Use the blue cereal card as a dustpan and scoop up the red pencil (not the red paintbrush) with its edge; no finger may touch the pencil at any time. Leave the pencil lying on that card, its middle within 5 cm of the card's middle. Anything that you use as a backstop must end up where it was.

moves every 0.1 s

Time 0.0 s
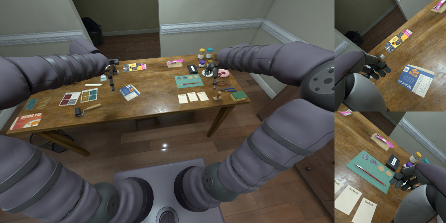C554 R562621396500600500484500599114t515476637i521609641m504609641r487610636l472611618e568531284 L421610383500600500516500401114t515524637i521391641m504391641r487390636l472389618e416530267

R500499499 L500499499
Lt508495502i500496499m500499500
Lt538472503i502482494m500491500r500495499l500499500
Lt565435490i503471487m500467495r498482496l497494496
Lt558405465i505462476m500459490r497467489l494487491
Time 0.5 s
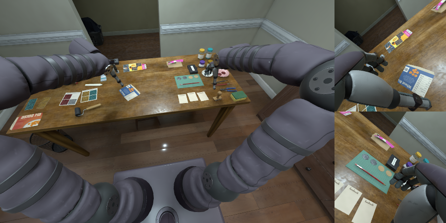C554 R562621396500600500484500599114t515476637i521609641m504609641r487610636l472611618e568531284 L421610383500600500516500401097t574477634i524365630m504365638r486376633l470387617e416530267

Lt513397448i503476483m500457478r495461480l490479483
Lt481426458i502488490m500475483l490480481
Lt475463478i501492492m500490492r498488490l494491491
Lt484489495i501496496m500502502r499495495l497496496
Lt492502507i502508508m500534521r501512510l499502501
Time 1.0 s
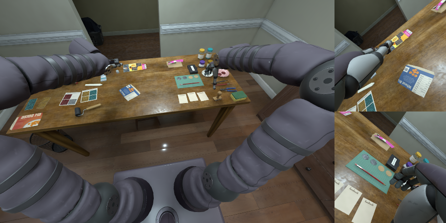C554 R562621396500600500484500599114t515476637i521609641m504609641r487610636l472611618e568531284 L421610383500600500516500401029t563384585i527343613m504337623r482341613l460369603e416530267

Lt491513515i503519517m501604515r504574526l502532516
Lt484520518i502532523m502626460r508622490l512584506
Lt477520512i501526516m501584428r508602435l517593460
Lt482514506i500516508r504544426l514555437
Lt490506501i500508503l505511454
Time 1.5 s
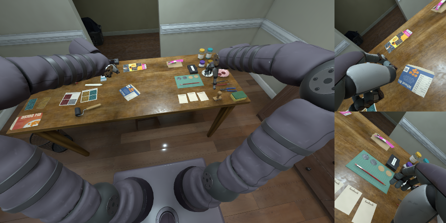C554 R562621396500600500484500599114t515476637i521609641m504609641r487610636l472611618e568531284 L421610383500600500516500401000t536409605i529379639m505470574r491472566l478472565e416530267

Lt498503501i500504502m500500492l502498484
Lt500502500m500499494l501499495
L499505501500503500500
L499513503500508500500t499501500
L498527507500516500500
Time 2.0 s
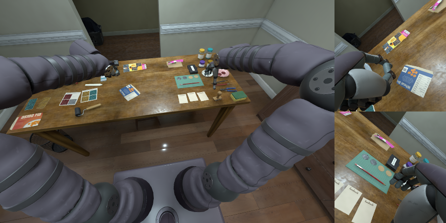C554 R562621396500600500484500599114t515476637i521609641m504609641r487610636l472611618e568531284 L421613383500600500510500401000t535411605i529382640m505469568r491471561l479470556e415531268

L497540512499524499500
L495552515500529499500
L495559518502530499500
L495555516506522499500
L495545512510510499500
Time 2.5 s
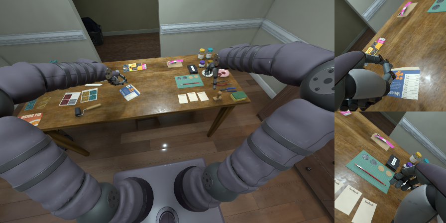C554 R562621395500600500484500599114t515476637i521609641m504609641r487610636l472611618e568531284 L420635390501600502474502403000t534411605i529382640m505469568r491471561l479470556e408539280

L497536507513500498500
L499531504514495497500
L500530504515493496500
L498536507519491496500e538503530
L495543510522489496500e536513541
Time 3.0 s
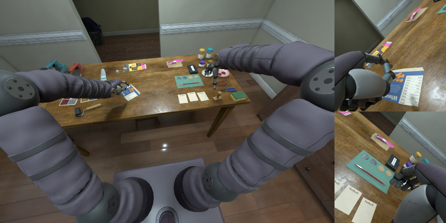C554 R562621395500600500484500599114t515476637i521609641m504609641r487610636l472611618e568531284 L420650395505597524482524405000t534411605i529382640m505469568r491471561l479470556e416539288

L493545512519490498500e526522544
L492543513512493499500
L494537513
L496532512
L498522508
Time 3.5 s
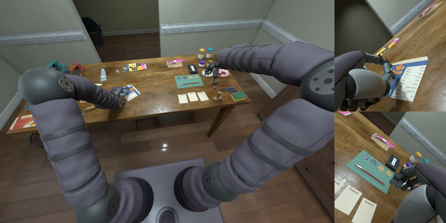C554 R562621395500600500484500599114t515476637i521609641m504609641r487610636l472611618e568531284 L417666401504593537490537408000t534411605i529382640m505469568r491471561l479470556e422549303

hold
L500503501
hold
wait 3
L500498499
hold
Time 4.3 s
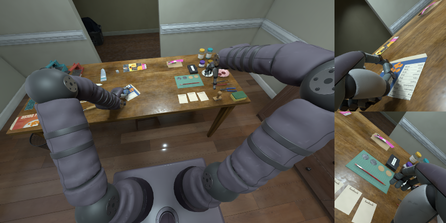C554 R562621395500600500484500599114t515476637i521609641m504609641r487610636l472611618e568531284 L417668401504593537490537408000t534411605i529382640m505469568r491471561l479470556e422552306

hold
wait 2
L499501500
L498503500
L498505501
L498506501
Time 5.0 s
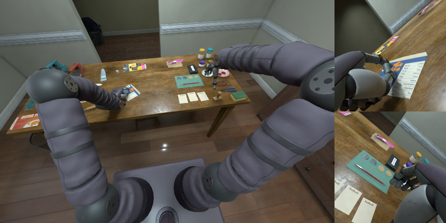C554 R562621395500600500484500599114t515476637i521609641m504609641r487610636l472611618e568531284 L417669402504593537490537408000t534411605i529382640m505469568r491471561l479470556e422552306

L499506501
L499507500
L499507499
L499507498
L500506499
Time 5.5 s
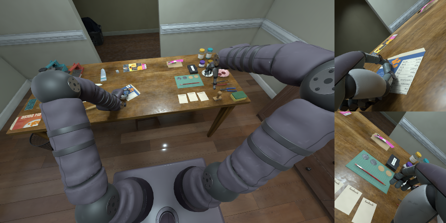C554 R562621395500600500484500599114t515476637i521609641m504609641r487610636l472611618e568531284 L416672402504593537490537408000t534411605i529382640m505469568r491471561l479470556e421554308

L500506499
L500507499
L500508499
L500499499
Li500504501
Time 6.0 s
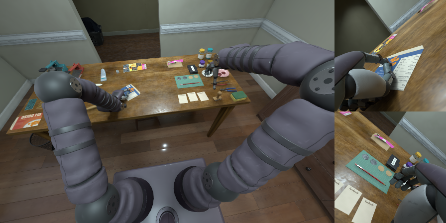C554 R562621396500600500484500599114t515476637i521609641m504609641r487610636l472611618e568531284 L416673402505592538490538408000t534411605i530379639m505469568r491471561l479470556e421556309

Li499505502
Li499504502
Li500504502
Li500504501
hold
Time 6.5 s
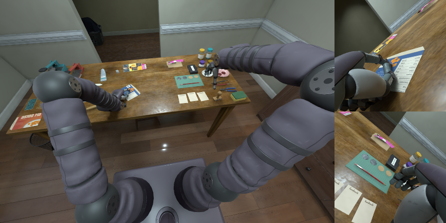C554 R562621395500600500484500599114t515476637i521609641m504609641r487610636l472611618e568531284 L416673402505593538490538408000t534411605i530382640m505469568r491471561l479470556e421555309

L500500499499499501500i500504501
L500501498
L503501495499501501500
L506501489499504501500
L512500482499508500500i499505502
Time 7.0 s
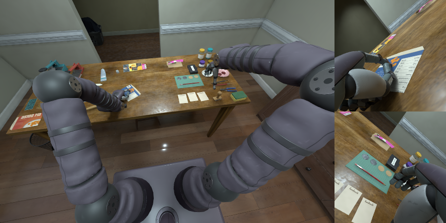C554 R562621395500600500484500599114t515476637i521609641m504609641r487610636l472611618e568531284 L418673400504593537488537408000t534411605i529381640m505469568r491471561l479470556e422555308

L517500474498510500500
L522500467498513500500
L527499462497516501500i500506502
L530499459497518501500i501506502
L531499458497518501500i501506502
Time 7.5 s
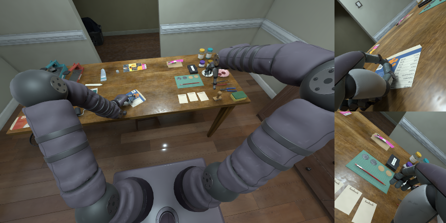C554 R562621395500600500484500599114t515476637i521609641m504609641r487610636l472611618e568531284 L427672387510594534470535411000t534411605i529381640m505469568r491471561l479470556e418550303

L533499458497518500500i501506502
L533499459497518501500
L533499459497519501500i501506502
L533500460497519501500
L530500463497517501500i502506502e499493490
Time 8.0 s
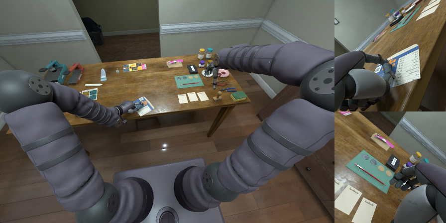C554 R562621396500600500484500599114t515476637i521609641m504609641r487610636l472611618e568531284 L441672370517595528449532420000t534411605i529382640m505469568r491471561l479470556e414546296

L527500468498515501500
L522500475498512501500
L516500481498509501500
L510499488i501506502
L505497494
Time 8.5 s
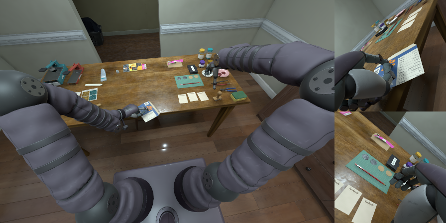C554 R562621396500600500484500599114t515476637i521609641m504609641r487610636l472611618e568531284 L448671362520595524439531427000t534411605i530383640m505469568r491471561l479470556e414543293

L502491497
L501483498
L501474499i500502501
L501469500i499497499
L500469500i499495498
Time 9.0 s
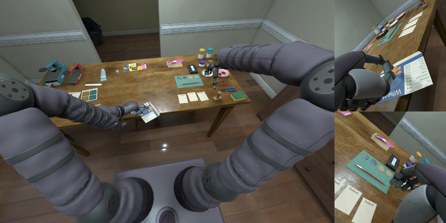C554 R562620395500600500484500599114t515476637i521609641m504609641r487610636l472611618e568531284 L449663361520595523438530428000t534411605i530386641m505469568r491471561l479470556e414539286

L500473500
L500482499
Li500499500
hold
hold
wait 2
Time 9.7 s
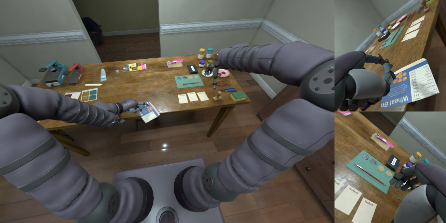C554 R562621396500600500484500599114t515476637i521609641m504609641r487610636l472611618e568531284 L449657361520595523438530428000t534411605i530382640m505469568r491471561l479470556e413536280

Lt500508510i499501500m500501505
Lt497533528i497504500m500500525r500499501l500500501
Lt489576536i495506500m500469561r500498504l499499502
Lt484596520i495506501m501436563r500498507l499499504
Lt485570503i497503500m501428538r500498507l499499505
